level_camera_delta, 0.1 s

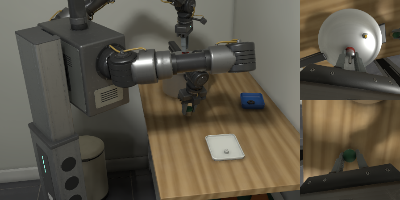R 132 844 1517, -13 94 31, 92 0 39, 34. L 138 661 1787, 0 100 0, -37 0 -93, 25. Base. Camera 1702, -2 46 89, 100 4 0

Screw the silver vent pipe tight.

R501498500500500500466 L500500500500558500475 B500500500
